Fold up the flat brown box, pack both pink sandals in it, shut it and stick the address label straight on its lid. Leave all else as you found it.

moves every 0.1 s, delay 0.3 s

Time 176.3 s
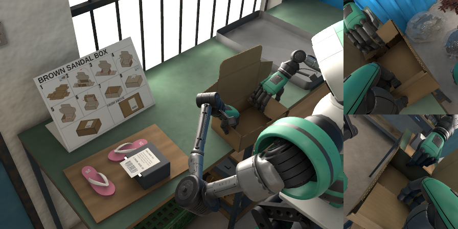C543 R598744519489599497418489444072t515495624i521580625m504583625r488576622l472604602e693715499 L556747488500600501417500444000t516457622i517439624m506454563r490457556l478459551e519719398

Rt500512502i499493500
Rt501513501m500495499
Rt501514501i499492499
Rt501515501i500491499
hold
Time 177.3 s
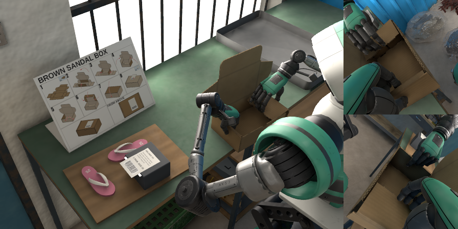C543 R598744519490599497418490444066t515499625i521579625m504582625r488575622l472604602e693715499 L556747488500600501417501444000t516457622i517439624m506454563r490457556l478459551e519719398

R497500498495500504500t501520501i500486498m500492498 L502509500499501500500
R496500497495500504500t501522501l500499501 L502511500
R496500497495500505500t501524500m501491498
R497501497495500505500t502526500i500485497 L502510500
R498501498494500505500t502528500
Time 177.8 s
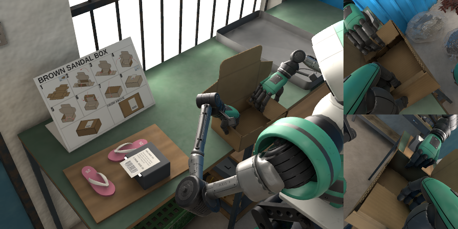C543 R597743518486599492418484445067t514499625i521580626m504582626r488575622l472603603e692716498 L557747489500600501417501444000t516458622i517440624m507455563r490457556l478459551e519719398

R499501499494500505500t502530500
R502502501495499506500t503533500i499485497m500492498
R504503502495499505500
Rt503535500i499484497m500491498
R500503499497500502500t503536499i500483497
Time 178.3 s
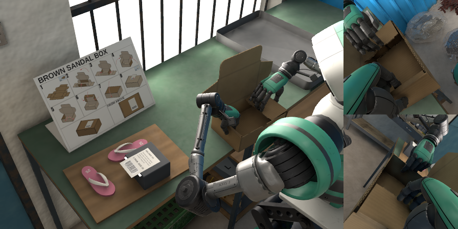C543 R597743518479597486420475446068t514497625i521579625m504582625r488575622l472602603e692718496 L557747489500600501417501444000t516458622i517440624m507454563r490457556l478459551e519719398

hold
Rt504538499i500482497m501490498
hold
hold
R498503498
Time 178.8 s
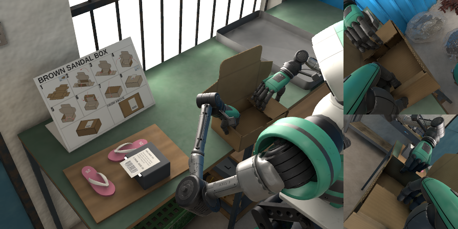C543 R598743519478596485420473447067t514498625i521579626m504582625r487575622l472602603e693718495 L557747489500600501417501444000t516458622i517440624m506454563r490457556l478459551e519719398

hold
R499502499497499504500t502521501i500489498m500494499
R501500500494499507500t500502500i500499500m500499500
R502499501492499510500t500499500i500501500m500501500r500501500
R503498502491500512500t500499500i500502500m500502500r500502500
R503497503491500512500t500500501i500502500m500502500r500503500
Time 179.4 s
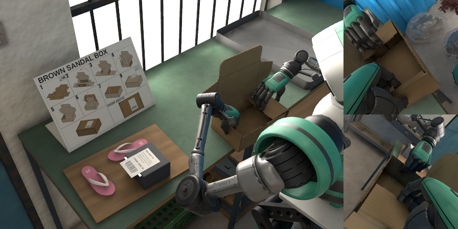C543 R598742519476596484421471447068t514498625i521579626m504582626r487576622l472602603e693718495 L557747489500600501417501444000t516458622i517441624m506454563r490457556l478459551e519719398

R503497502491500511500t500499501i500503500m500503500r500504500
R502498502492500510500t500498500i500503500m500504500r500504500
R500498501493500510500
R499498501494500509500
hold
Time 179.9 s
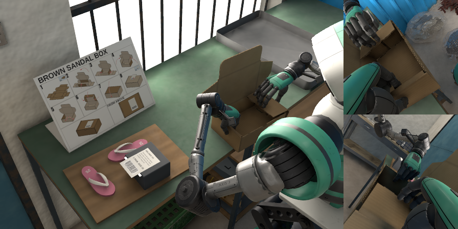C543 R599741519459586471428450452076t513493624i521582626m504585626r487579622l472602603e692723489 L557747489500600501417501444000t516458622i517440624m506454563r490457556l478459551e519719398

Rt500503501l500499500
Rl500498501
Rl500498501
Rt501503501l500497502
Rt501504501l500497502
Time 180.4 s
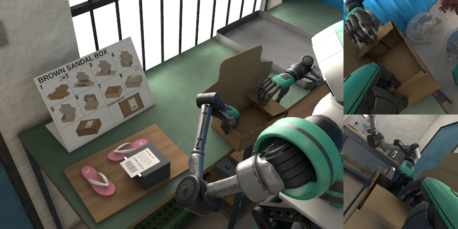C543 R599740519451580466434440455080t514491624i521584626m504588626r487581622l472602604e690725487 L557747489500600501417501444000t516458622i517440624m506454563r490457556l478459551e519719398

Rt500498500i500488500m500488500r500490500
Ri501493501m499492502r498493502
Rt502509500i501493501m499493502r498493502
Rt502508500i501493501m500492501r500492501
Rt503511500i500493501m500490500r501490499
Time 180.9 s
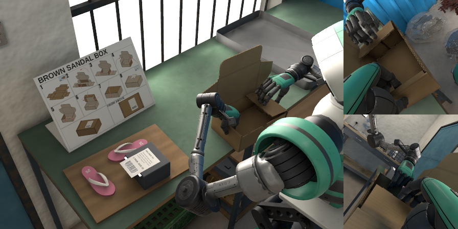C543 R599740519451580466433440455073t514491624i521577626m504581626r487576622l472598606e690725487 L557747489500600501417501444000t516458622i517440624m506454563r490457556l478459551e519719398

Rt503515499i499492500m501490500r501489499
Rt502516498i499490499m501490499r501490498
Rt501516497i499489498m501489498
Rt500514498m500489497
Rt499510500i500491497m500493498
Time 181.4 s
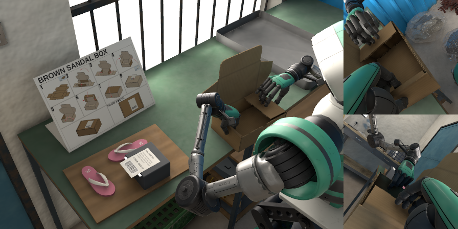C543 R599740519451580466433440455049t517504624i522567627m504568628r487562623l471597606e690725487 L557747489500600501417501444000t516459622i517441624m506454563r490457556l478459551e519719398

Rt497503502i500490497m500494498
Rt495500503i500495499m500495499
Rt495504503i499500501m500499500
Rt495506502i500504502m500502501
Rt495507500i500504501m500503501
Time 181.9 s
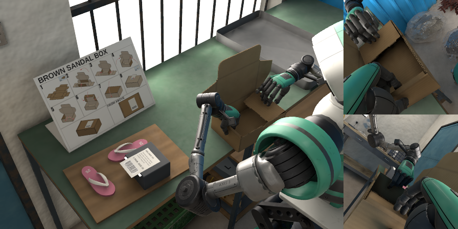C543 R599740519451580466433441455032t516507624i521552624m504555624r488557621l472597606e691725488 L557747489500600501417501444000t516460622i518442623m506455563r490457556l478459551e519719398

Rt495505499
hold
R498501500500500500500i500501500
R497502501504499496500
R496503502507499491500m500501500
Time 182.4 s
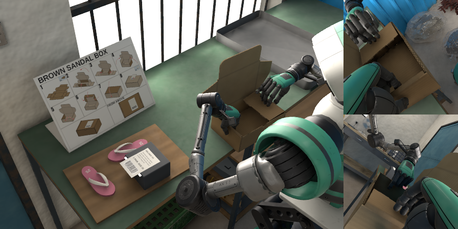C543 R599740519451580466433440455038t512504625i521556625m504556625r488557621l472597606e691725487 L557747489500600501417501444000t516459622i518442623m506454563r490457556l478459551e519719398

R495504501509499488500
R495505499509500487500
R495505498509500487500m500500499
R496505498508500488500t499504499
R496506499508500490500
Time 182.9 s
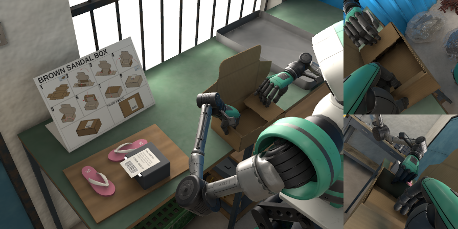C543 R598741519462589474427454450036t510506625i521557625m504557625r488557621l472597606e692721492 L557747489500600501417501444000t516459622i518442623m506454563r490457556l478459551e519719398

R496506499507500490500
R497506499506500492500
R498506499505500493500
R498507499505500493500
R498507499504500493500
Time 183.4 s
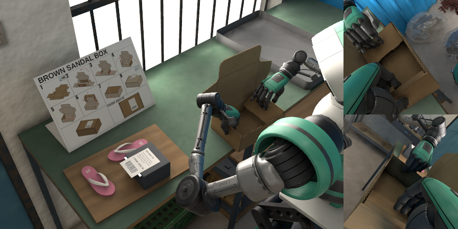C543 R597744519481597487420477445035t510507624i521557625m504557624r488557621l472597606e692717497 L557747489500600501417501444000t516459622i518442623m506454563r490457556l478459551e519719398

R498507500504500495500
R499507500503500496500
R499507500502500496500
R499506500502500496500m500499501
R498507500502500497500m500498502
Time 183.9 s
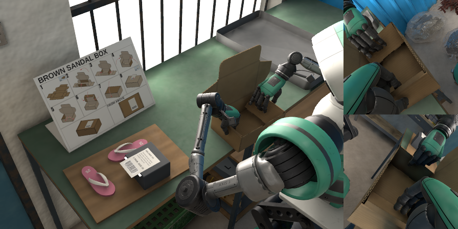C543 R597747518492600495418491444035t509507624i521557625m504557624r488557621l472597606e691716500 L557747489500600501417501444000t516459622i518442623m506454563r490457556l478459551e519719398

R499507501502500498500
R499507501502500498500
R499507501
R499506500501500499500m500501499
R499507500501500499500
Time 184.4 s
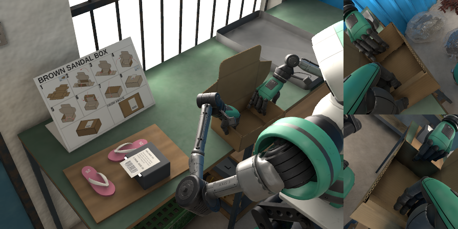C543 R597750518498600498417497444034t509507624i521557625m504556626r488557621l472597606e690716501 L557747489500600501417501444000t516459622i518442623m506454563r490457556l478459551e519719398

R499507500
R499507501500500499500
R500507501
R500506501500500499500
R500504500
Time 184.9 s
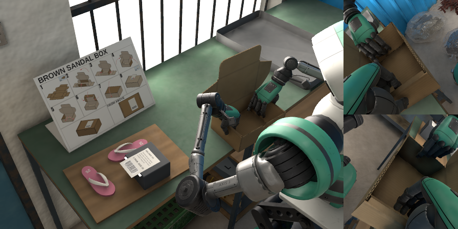C543 R597753518500600500417500444035t509507624i521557625m504557625r488557621l472597606e689716501 L557747489500600501417501444000t516459622i518442623m506454563r490457556l478459551e519719398

hold
hold
Rt502506500i500498500r500499500
Rt504513500i500489495m501487493r501487494
Rt506519499i499486494
Rt507522499i499487494r502488493
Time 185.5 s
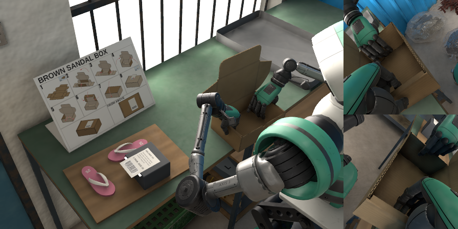C543 R597755518501600500417501444035t509507624i521557625m504557625r488557621l472597606e689716501 L557747489500600501417501444000t516459622i518442623m506454563r490457556l478459551e519719398

Rt507522499i499487493r502489492
Rt507521499i499489493m500498498
Rt508520499i499493495r501491492
R498501498t507518499r502490491
hold
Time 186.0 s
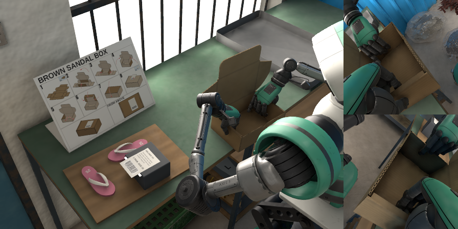C543 R597755519501600501417502444016t511512624i520541619m505545619r490541613l472597606e689716501 L557747489500600501417501444000t516460622i518442623m506454563r490457556l478459551e519719398

Rt503502499
Rt503501499
Rt503501500i499498498r501495495
Rt503504501i499498498r501496496
Rt504519500i501505501m500497495r500500497
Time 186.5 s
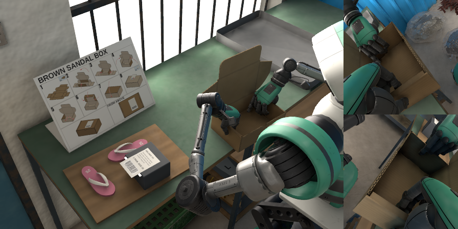C543 R597755519501600501418501443015t514509624i519535614m505544617r491534607l472597606e689716501 L557747489500600501417501444000t516459622i518442623m506454563r490457556l478459551e519719398

Rt503521500i501504501m500492493
Ri501503500m500493493
R498501499i500499497m500495493r500497496
Rt503516499
Ri500498496m501497494
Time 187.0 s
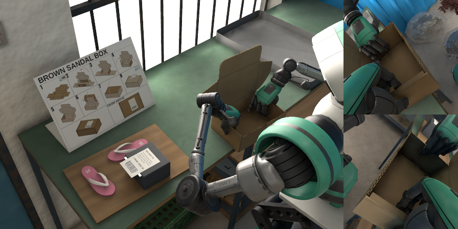C543 R597755519501600500418501443012t515511625i520538614m505538612r490535606l472597606e689716501 L557747489500600501417501444000t516460622i518442623m506454563r490457556l478459551e519719398

Rt502516499i500498496m502496493
hold
Ri500498496m500498494
Ri499498496r500498498
Ri499497495m499498497r500499498
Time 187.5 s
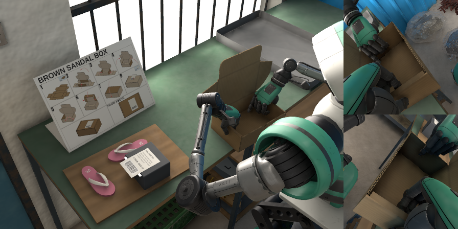C543 R597755519501600500418501443010t515511625i520535608m506536605r490535604l472597606e689716501 L557747489500600501417501444000t516460622i518442623m506454563r490457556l478459551e519719398

Ri499497494
Ri499495493m500499498r500499498
Rr500500498
R498501499i499496495
R499501500
R500501501m500499498
R500501501m500499497
R500502500m500499497
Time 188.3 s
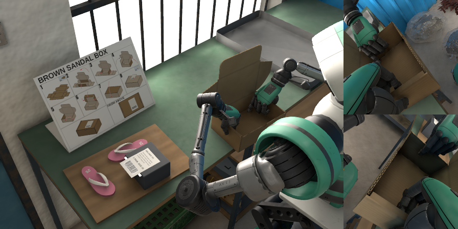C543 R597755519501600500417501444009t515511625i519534603m505535601r490534601l472597606e689716501 L557747489500600501417501444000t516460622i518442623m506454563r490457556l478459551e519719398

R499503500m500499497
R499504500
R499506500m500499497
R499507500
R500507500
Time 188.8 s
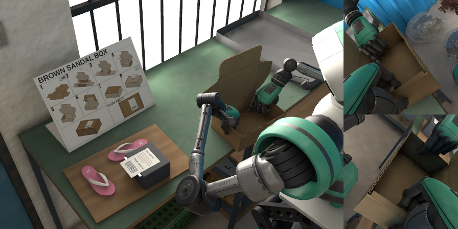C543 R598755519501600501417502444007t515513625i519534602m505535598r490534601l472597606e690716501 L557747489500600501417501444000t516459622i518442623m506454563r490457556l478459551e519719398

Rm500499498
Rm500499497
hold
Rm500499497
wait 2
Rt500499500i501502505m500505508r500504505
Rt500499500i501503505m500507510
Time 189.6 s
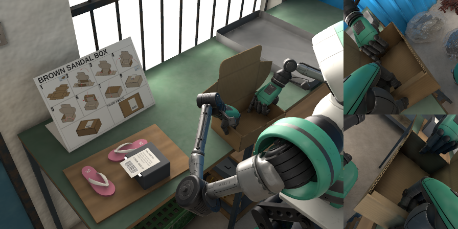C543 R597756519501600501417502444007t515512625i519533601m505535594r490534601l472597606e690716500 L557747489500600501417501444000t516459622i518442623m506454563r490457556l478459551e519719398

Rt500501500i501503505m500508509
Rt500501500i500503504m500502505
Ri500501503m500498503
Ri500501503
Rm500499502
hold
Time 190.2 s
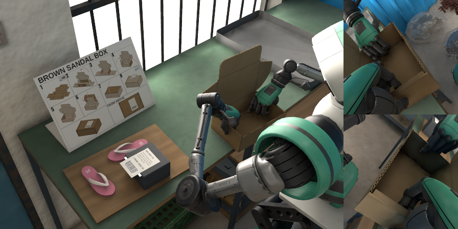C543 R598756519501600500417501444014t515511625i520537608m505542606r490538606l472597606e690716500 L557747489500600501417501444000t516459622i518442623m506454563r490457556l478459551e519719398

hold
R499495500501500499500
R500486500
R499479501501500499500
R500478501500500500500
R500479501498500503500
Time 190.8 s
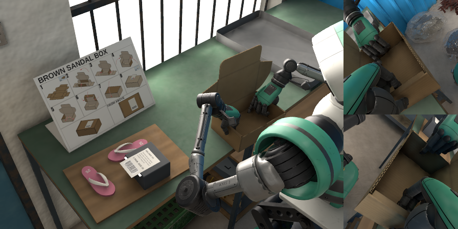C543 R598755519502600501418502443013t515511625i520538610m505540608r490538606l472597606e690716500 L557747489500600501417501444000t516459622i518442623m506454563r490457556l478459551e519719398

R501481501496500505500
R501484502493500509500
R502487503491500513500
R503492503489500515500
R503495504489500515500t500502500
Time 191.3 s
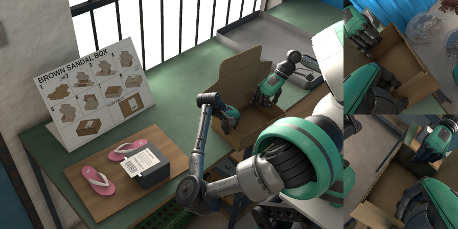C543 R598744519495600497418494444014t515511625i520538610m505540608r490538606l472597606e691714501 L557747489500600501417501444000t516459622i518442623m506454563r490457556l478459551e519719398

R503497504489500514500
R503498504490500514500
R504500504490500515500
R504501504490500514500
R502501503493500509500
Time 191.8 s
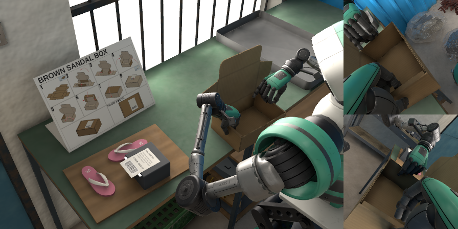C543 R599741520472594481422466447014t515511625i520538610m505540608r490538606l472597606e693718495 L557747489500600501417501444000t516459622i518442623m506454563r490457556l478459551e519719398

hold
hold
hold
R499502500
R499504500
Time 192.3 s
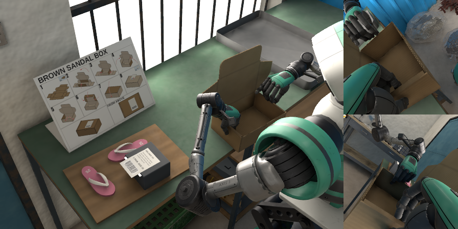C543 R599740520457585471429448452013t515511625i520538610m505540608r490538606l472597606e692722490 L557747489500600501417501444000t516459622i518442623m506454563r490457556l478459551e519719398

R499506500
R500508500i500499500
R500510501
R500512501i499498500
R500514501i499497501
R499516501i498495500 L500510500
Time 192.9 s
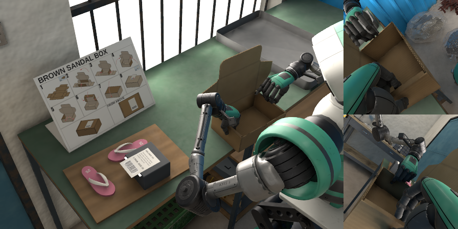C543 R599741520457586471430448452014t515511625i520538610m505540608r490538606l472597606e692722490 L557747489500600501417501444000t516459622i518441623m506454563r490457556l478459551e519719398

R499501502i498494499 L499501502500500500500
hold
hold
Ri501502499
Ri501505500
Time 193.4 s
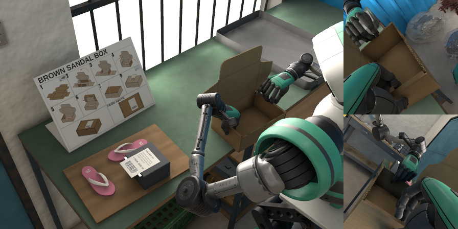C543 R599741520458586471429449451014t515510625i519537611m505540608r490538606l472597606e692722490 L557747489500600502417501444000t516459622i518441624m506454563r490457556l478459551e519719398

R500503500i501506501
hold
Ri500499500
R499499499502500497500i500496499 L500502500499500500500
R499496499505499493500 L501502500
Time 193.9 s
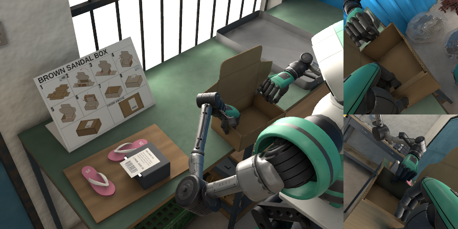C543 R599741520457586471429448452015t515510625i520542611m505540608r490538606l472597606e692722490 L557747489500600502417501444000t517459622i518441624m506454563r490457556l478459551e519719398

R498495498508499489500 L501502500499499500500
R497497498509500487500i500499500 L502502500499499500500
R497500497509500486500
R498501498506500491500 L502502500499500500500
L501502500
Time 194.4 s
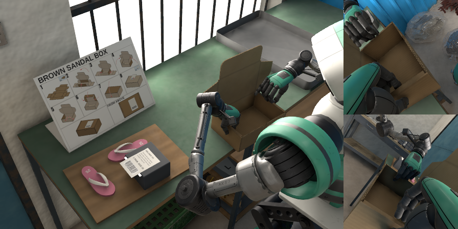C543 R599740520468592478425461447013t515511625i520538610m505540608r490538606l472597606e693719494 L557747489500600501418501443000t516459622i518441624m506454563r490457556l478459551e519719399

R500500500
R500500500500500500500 L500500500
R500500500
hold
hold
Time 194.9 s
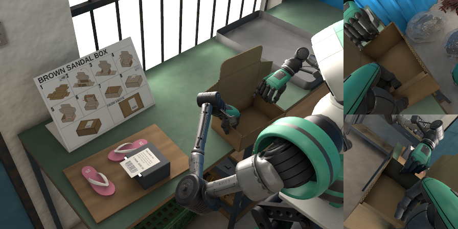C543 R599741520478596484421473445013t515511625i520538610m505540608r490538606l472597606e693717497 L557747489500600500418500443000t516459622i518441624m506454563r490457556l478459551e519719399

hold
R500499501499500502500 L501500500
R500498501
R499499500502501497500 L502501500
R497502498507500490500
R496505497510500486500
R497508497510500486500
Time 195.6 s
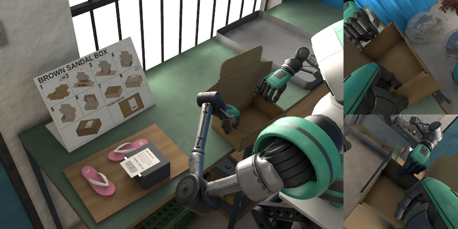C543 R599740520476596483421471446013t515511625i520538610m505540608r490538606l472597606e693717496 L557747489500600500418500443000t516459622i518441624m506454563r490457556l478459551e519719399

R498513498510500487500
R498517499508500489500
R499520499505500493500
R499521499
R500515499
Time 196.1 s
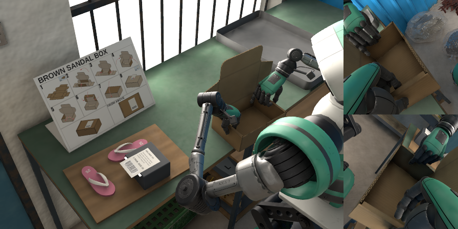C543 R598746520501600500418501443013t515511625i520538610m505540608r490538606l472597606e691713503 L558747489500600500418500443000t516459622i518441624m506454563r490457556l478459551e519719399

hold
hold
hold
hold
hold
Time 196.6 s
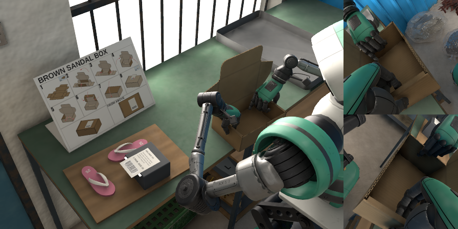C543 R598752519503600502418504443013t515511625i520538610m505540608r490538606l472597606e690714503 L558747489500600500418500443000t516459622i518441624m506454563r490457556l478459551e519719399

R500499500
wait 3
Rt501512499i499496495m500496494r500496494
Rt502519498
Rt503523497i499497495m500497494r500497495
Rt503525496i500498495r500497495
Rt503526496i500497495m500499497r501496493
Rt502526496i501495493m500498496r501495492
Ri501493492m501497496r502493491
